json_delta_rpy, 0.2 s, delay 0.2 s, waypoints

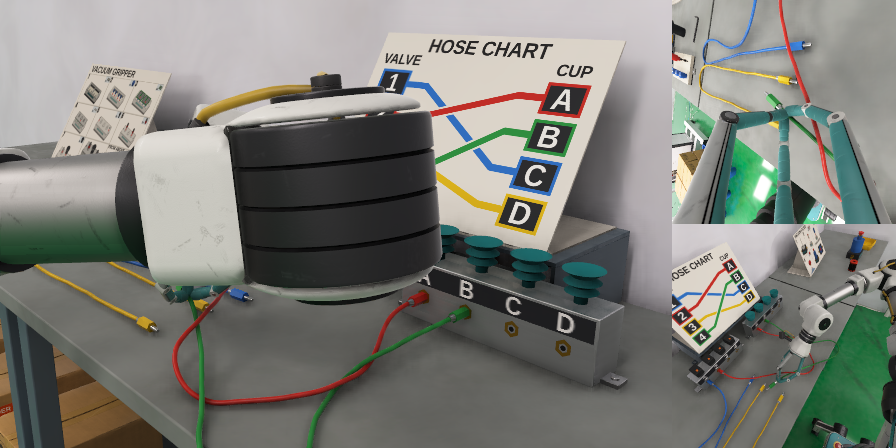R 460 -66 879, 23 61 -76, -27 -71 -65, 0, tips 0 1 197, 6 3 201, -6 3 200. Base. Camera -21 -803 1230, 69 67 -29, 70 -71 1

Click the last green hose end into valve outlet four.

{"arm": {"position": {"x": 13.3, "y": -2.4, "z": 4.4}, "rotation": {"roll": -0.1, "pitch": 0.1, "yaw": -0.9}, "grip": 0.46, "thumb": {"thumb_x": 0.0, "thumb_y": 37.2, "thumb_z": -20.4}, "index": {"index_x": -51.2, "index_y": -29.7, "index_z": -36.9}, "middle": {"middle_x": 50.2, "middle_y": -28.9, "middle_z": -35.6}}, "base": {"forward": 0.0, "left": 0.5, "turn_left": 0.0}}
